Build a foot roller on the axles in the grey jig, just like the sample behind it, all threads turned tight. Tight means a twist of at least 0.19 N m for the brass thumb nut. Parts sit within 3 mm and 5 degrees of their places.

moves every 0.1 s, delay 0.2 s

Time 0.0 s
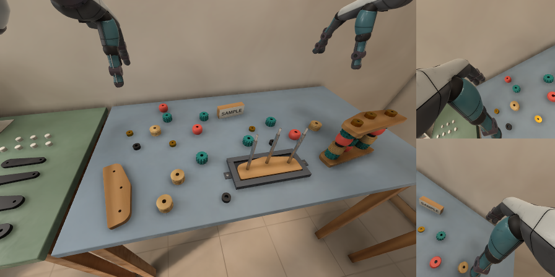C545 R602541386500600500474500597119t521486652i530630654m506630655e669506264 L446542363500600500526500403119t522514652i530370654m506370654e364525273

hold
R500499500 L500498500
R500495500e500495499 L500495500e503505503
R500490499e500489499 L500490500e504506505
R500485500e500483498 L500485500e505502504
R500481500e499478498 L500481499e505496503
R500476499e499475497 L500477499e506493503
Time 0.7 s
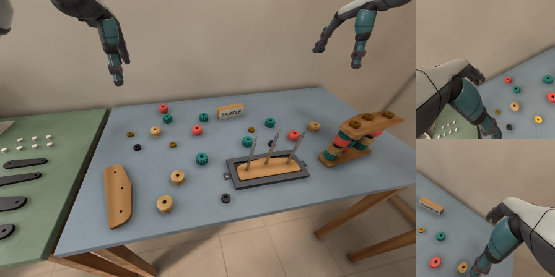C545 R602541386500600500474500597119t521486652i530630654m506630655e669506265 L446541364500600500526500403119t522514652i530370654m506370654e365529275

R500474499e499473497 L500475499e507491504
R500475500501500500500e499473497 L501475500e506488503
R500478500e499474497 L500477500e505487502
R500479500e499476498 L500479500501500501500e504487501
R500480500e499477499 L500480500e504486500
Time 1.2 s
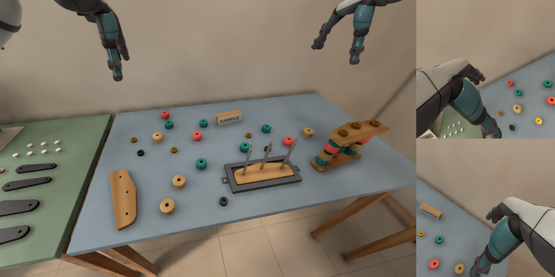C545 R602539389500600500474500597119t521486652i530630654m506630655e667504267 L445540366500600500526499403119t522514652i530370654m506370654e367536279

R500478500e499475499 L500479500500500500500e504485501
R501478500e499475498 L500478501e504484500
R500478500e499475498 L500478500e504483500
R500478500e499475498 L500478500e504483500
R500478500e499475498 L500478500e504483500
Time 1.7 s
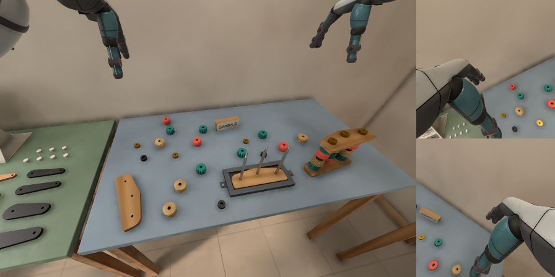C545 R601539391500600500474500597119t521486652i530630654m506630655e666502268 L444539369500600500526500403119t522514652i530370654m506370654e369540282

R500477500e499475498 L500477500e504483500
R500478500e499475498 L501478500e504483499
R500477500e499473497 L501478500e504482499
R500477500e499473497 L500477499e504481498
R500476500e499472497 L500476499501500501500e504480497
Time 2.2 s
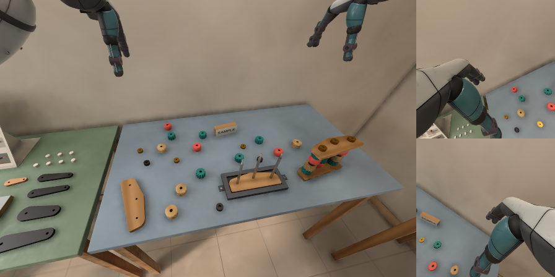C545 R600538394500600500474500597119t521486652i530630654m506630655e664500270 L444539372500600500526500403119t522514652i530370654m506370654e370542285

R500477499e499471496 L500476499e504480497
R500478499e499471496 L500478500e504481497
R500479500501500501500e499472496 L500479500e504481496
R500477500e499471496 L500477500e505480495
R501477499e498468496 L500477500e506479495
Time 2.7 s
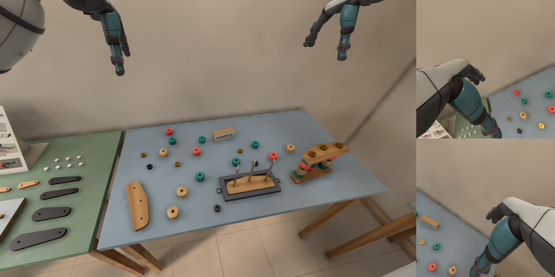C545 R599539399500600501474499597119t521486652i530630654m506630655e662498274 L442540376499600501526501403119t522514652i530370654m506370654e371545289

R500477500e497467497 L500478500e506480494
R500479500e496468498 L500480499e507482493
R500482500e496468498 L500482500e507483492
R500485501500500499500e495469498 L500485501e508484491
R500490501e494471499 L500491501499500499500e508487490
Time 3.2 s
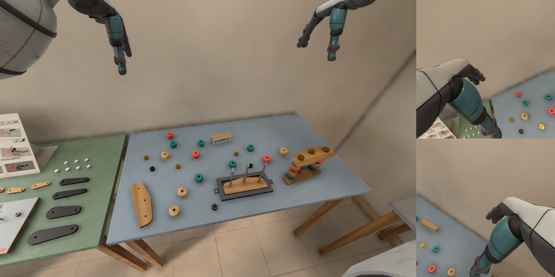C545 R597542406499600501474499597119t521486652i530630654m506630655e658496280 L440543384499600501526501403119t522514652i530370654m506370654e372550294

R499496502499500500500e496481501 L499497502e508496494
R499502502 L499503502e506505499
R500505502 L500506502499500500500e503508502
L500500501
hold
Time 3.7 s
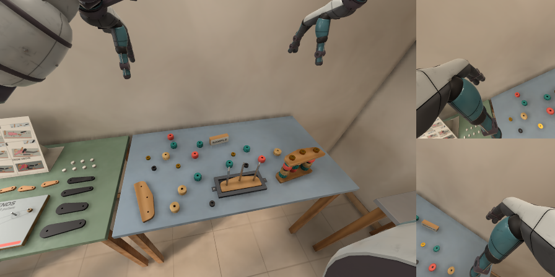C545 R595550415500600499474501597119t521486652i530630654m506630655e654493288 L438551392500600499526499403119t522514652i530370654m506370654e374554298

R500497498500500500500
R500498498
R500498499
R502499500 L500499501
R504501499
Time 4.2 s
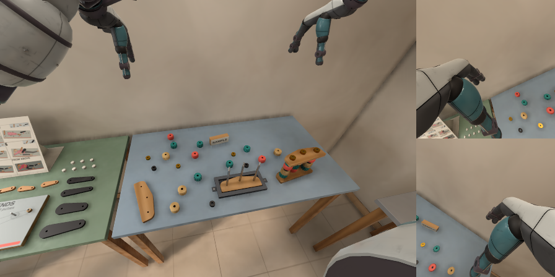C545 R595549414500600499474501597119t521486652i530630654m506630655e654493288 L438550392500600499526499403119t522514652i530370654m506370654e375555298

R506502497500501500500
R508503495
R511504494500501500500e506505493
R513506493500501500500e507506492
R513507493500501500500e508508491
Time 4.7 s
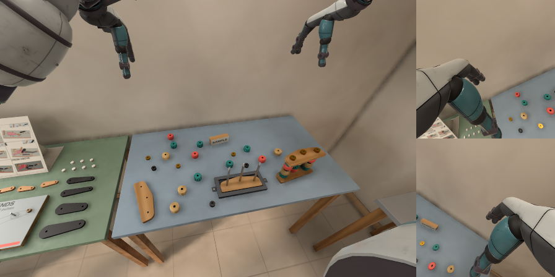C545 R597550413500600499475501597119t521486652i530630654m506630655e655495286 L438550392500600499526499403119t522514652i530370654m506370654e375555297

R514509492499502500500e508509491
R514512491e509511490
R514512491499501501500e510513489
R514514490499501501500e511517489
R513517489e510517490
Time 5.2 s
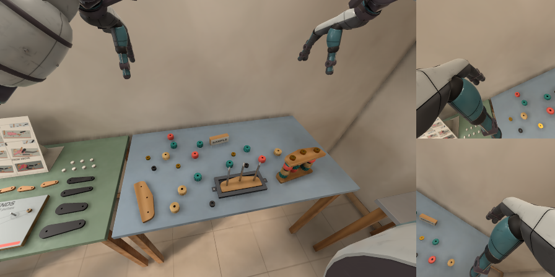C545 R605556408500600498477502597119t521486652i530630654m506630655e660500281 L438550392500600499526499403119t522514652i530370654m506370654e375555297

R511519489499501501500e510519490
R509519489e510521491
R506522488498500501500e509523493
R503523489498499501500
R500525489498499502500
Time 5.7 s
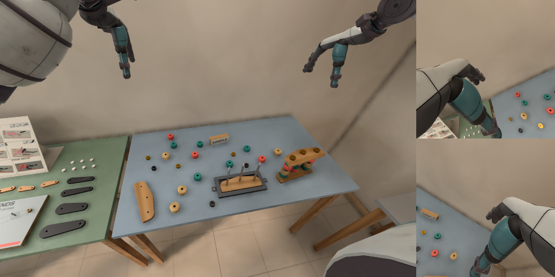C545 R610565403498600497479502598119t521486652i530630654m506630655e665511275 L438550392500600499526499403119t522514652i530370654m506370654e375555298

R496524490498498502500e507526495
R491524490498498501500e505527499
R487526491498497501500e504528500
R483525492499496502500e502530502
R480524494499496502500e501530505
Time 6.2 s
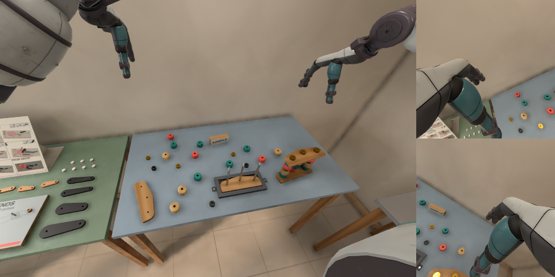C545 R608579397495600493476505597119t521486652i530630654m506630655e669524273 L438550392500600499526499403119t522514652i530370654m506370654e375555298

R476521494499495502500e499529508
R472522493499495501500e498530510
R469521494500494501500e495528511
R466519495500493501500e494526514
R464513497500493501500e492523517
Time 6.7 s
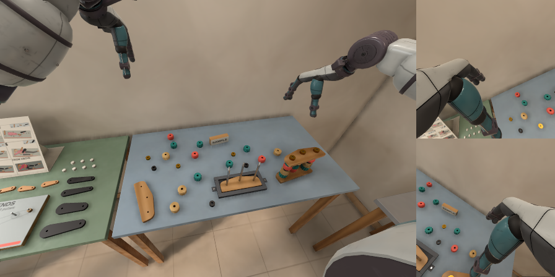C545 R595591393493599491467506594119t521486652i530630654m506630655e669540276 L438550392500600499526499403119t522514652i530370654m506370654e375555298

R461512495500493501500e491522518
R461511495501493500500e491521517
R461509495501492500500e490518518
R461506496501492500500e489515519
R461505495502492500500e488512520
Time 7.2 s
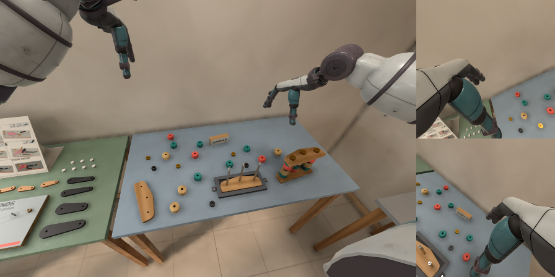C545 R575598391493599491455505589119t521486652i530630654m506630655e665553284 L438550392500600499526499403119t522514652i530370654m506370654e375555297

R462503495502493500500e488511519
R463503494502493499500e488510519
R466499495502493499500e488507518
R467500494502493499500e489506517
R470499495502493499500e490503516
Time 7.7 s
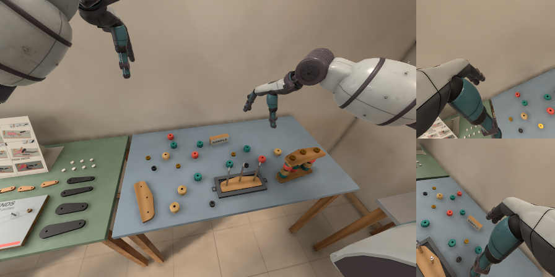C545 R555600388495600494443503582119t521486652i530630654m506630655e659559295 L438550392500600499526499403119t522514652i530370654m506370654e375555297

R472499494502494499500e490503515
R475497495502495499500e490502514
R478497495502495499500e491501512
R481498495502495499500e492501511
R484498496502496499500e494500509
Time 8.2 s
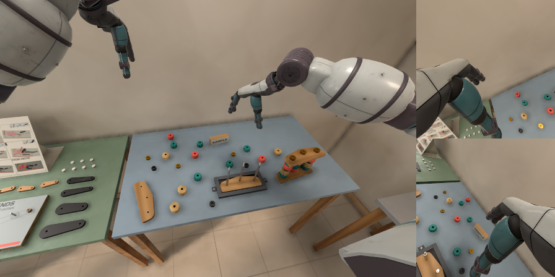C545 R540600386498600497434501575119t521486652i530630654m506630655e653561304 L438550392500600499526499403119t522514652i530370654m506370654e375555297

R487499496501497500500e494500507
R490498497501498500500e496499505
R493498498501498500500
R496500499
R498499500
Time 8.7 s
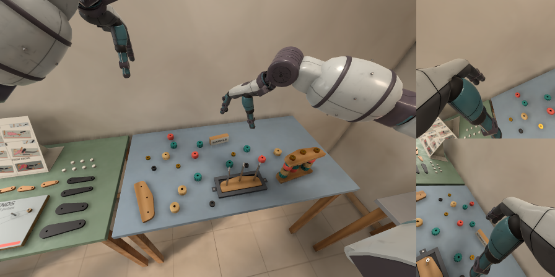C545 R533599384500600500430500571119t521486652i530630654m506630655e650561309 L438550392500600499526499403119t522514652i530370654m506370654e375554297

hold
hold
hold
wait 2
Li501500500m501500500
Li503500500m502500500
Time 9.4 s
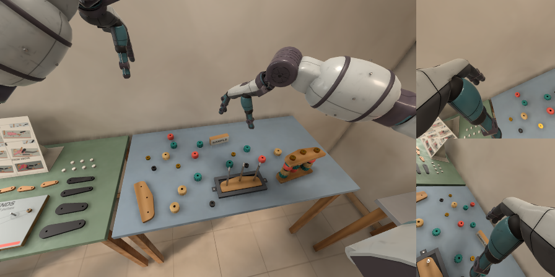C545 R532598384500600500429500570119t521486652i530630654m506630655e649562309 L438550392500600499526499403119t522514652i530370654m506370654e375555297

Lm503500500
Li503499500
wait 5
Ri501500500m501500500
Ri503500500m502500500
Rm503500500
Ri503501500
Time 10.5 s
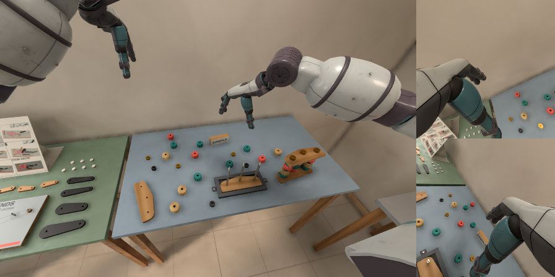C545 R532598384500600500429500570119t521486652i530630654m506630655e649562309 L438550392500600499526499403119t522514652i534370653m509370654e375555297

hold
hold
hold
R510512504499498501500t500501500i500496501m500499500 L505514497501500499500t500499500i500501500m500501500
R520526508497496503500t500504501i500493501m500495500 L511530494501500497500t500496501i500505501m500505500
R531541512494495505500t500507501i500490501m500492500 L518547490501500495500t500493501i500508501m500508500
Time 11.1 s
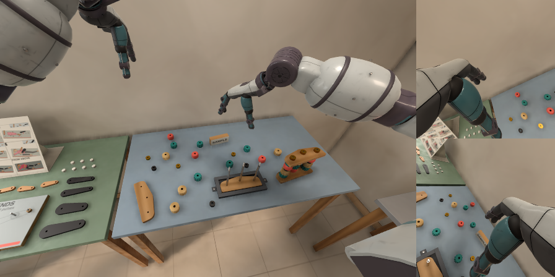C545 R532598384500600500429500570119t521486652i534630653m509630655e649562309 L438550392500600499526499403119t522514652i534370654m509370654e375555297

R538548515493493506500t500509501i500490500m500490500 L522553488502500494500t500491501i500510501m500510500
R542553516492493506500t500511501i500490500m500489500 L524560487502500494500t500489500i500510500m500511500
R541554517492493506500t500511500i500490500m500489500 L524561487501500494500t500489500i500510500m500511500e499540482
R541553517492493506500t500511500i500490500m500489500 L523561487501500493500t499489500i500510500m500511500e499538481
R541554517492492506500t500511500i500489500m500489500 L522561487502500493500t500489500i500510500m500511500e500539479
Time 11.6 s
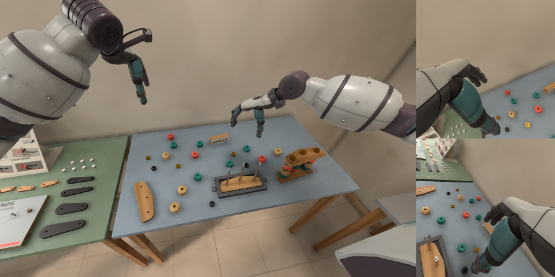C545 R548620389492599489422501562101t522497653i534616655m509619654e654564301 L448573386508600503526500403101t522503653i534382655m509381654e373573291

R540555516492492505500t500510500i500489500m500489500 L523563487501500493500t500489500i500511500m500511500e502542478
R539553517492492505500t500511500i500489500m500489500 L524561487502500493500t500489500i500511500m500511500e504540478
R539552517492492504500t500510500i500495500m500489500 L524561487502500494500t500489500i500511500m500511500e505538476
R537552515492493503500t500509500i500495500m500495500 L523563486502500494500t500491500i500505500m500505500e507538475
R529540512494494502500t500502500i500496500m500495500 L523560487502500493500t500498500i500505500m500505500e508536474
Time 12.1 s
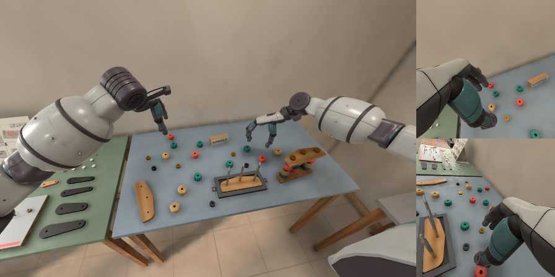C545 R570648397483595472414500551067t522513653i534599655m509602655e650575303 L461606379520598506526500404068t522486653i534398655m509398654e374594280

R520529508496496501500t500502500 L523562486501500493500t500498500e509536473
R510514504498498500500m500499500 L523561485502500493500m500502500e511535473
Rt500510499i499495499m500495499 L523561485502499493500t500489499i499506499m500505499e512534473
Rt500502500i500500499m500499500 L523561486502499494500t500499500i500501500m501500500e513532473
R500499501i500501500 L522557488502500494500i500499500e514529475
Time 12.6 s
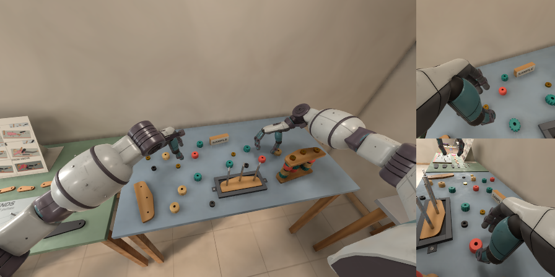C545 R583667402481590461410499543053t522520653i534593655m509594655e638586311 L474639372532595508526500404052t522479653i534406655m509406654e378613267

L517545490502500495500t500504500e511522479
Rt500499500 L512533492502500496500m500499500
L506516497
hold
hold
